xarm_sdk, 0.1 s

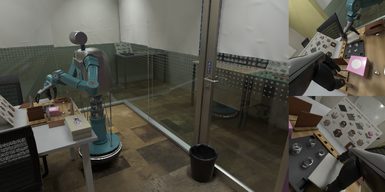R 478 -96 821, 0 1 -100, 99 16 0, 96, tips 16 -11 123, 21 102 125, 4 102 125. L 419 251 952, 0 1 -100, -71 71 1, 24, tips 15 -27 124, 21 -66 126, 4 -66 125. Base. Camera 530 2005 1517, -45 -82 -34, -87 49 -2
right.set_servo_cartesian([478.4, -95.8, 821.0, -179.9, -0.7, 99.2])
right.set_gripper_position(850)
right.move_thumb(15.6, -10.7, 123.5)
right.move_index(21.1, 102.3, 125.4)
right.move_middle(3.8, 101.7, 125.1)
left.set_servo_cartesian([419.1, 250.8, 952.1, 179.6, 0.2, -135.0])
left.set_gripper_position(214)
left.move_thumb(14.9, -27.1, 124.2)
left.move_index(20.9, -66.2, 125.5)
left.move_middle(3.7, -66.4, 124.8)
base.move(0.0, 0.0, 0.0)

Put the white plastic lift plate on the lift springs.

right.set_servo_cartesian([478.4, -44.4, 826.0, -179.9, -0.7, 95.0])
right.set_gripper_position(737)
right.move_thumb(15.4, 2.9, 126.4)
right.move_index(21.0, 96.0, 127.1)
right.move_middle(4.0, 95.0, 126.0)
left.set_servo_cartesian([419.1, 250.9, 952.0, 179.7, 0.2, -135.0])
left.set_gripper_position(216)
left.move_thumb(14.9, -27.0, 124.0)
left.move_index(20.2, -66.6, 125.5)
